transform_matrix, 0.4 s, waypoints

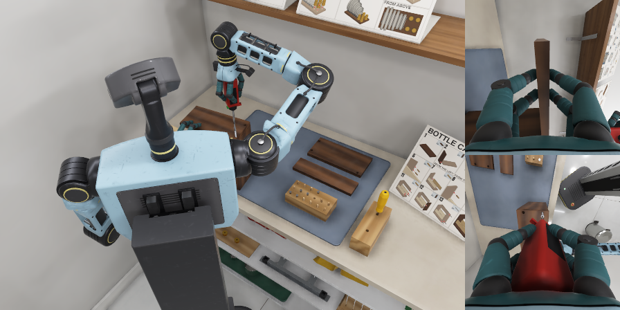R 440 -201 476, -1 -2 -100, -82 57 -1, 16, tips 19 -16 129, 19 16 130, -19 18 130, -19 -19 130. L 541 -53 278, 80 -60 4, -5 0 100, 8, tips 19 13 130, 19 -12 130, -19 -11 129, -19 14 131. Base. Camera -658 -131 1291, 71 -3 -71, -12 -99 -8
right matrix: -0.572 -0.820 -0.005 0.440 -0.820 0.572 -0.017 -0.201 0.017 -0.005 -1.000 0.476; gripper: 0.016; thumb: 0.019 -0.016 0.129; index: 0.019 0.016 0.130; middle: -0.019 0.018 0.130; ring: -0.019 -0.019 0.130
left matrix: 0.603 -0.051 0.796 0.541 0.797 0.000 -0.604 -0.053 0.031 0.999 0.041 0.278; gripper: 0.008; thumb: 0.019 0.013 0.130; index: 0.019 -0.012 0.130; middle: -0.019 -0.011 0.129; ring: -0.019 0.014 0.131
base: 0.000 0.000 0.000

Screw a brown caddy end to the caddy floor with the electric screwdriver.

right matrix: -0.572 -0.820 -0.005 0.440 -0.820 0.572 -0.017 -0.201 0.016 -0.006 -1.000 0.477; gripper: 0.001; thumb: 0.018 0.011 0.114; index: 0.023 -0.026 0.100; middle: -0.016 -0.028 0.091; ring: -0.016 0.027 0.091
left matrix: 0.603 -0.018 0.797 0.541 0.797 0.035 -0.603 -0.054 -0.017 0.999 0.035 0.281; gripper: 0.000; thumb: 0.019 -0.017 0.112; index: 0.019 0.033 0.090; middle: -0.019 0.032 0.091; ring: -0.019 -0.033 0.086
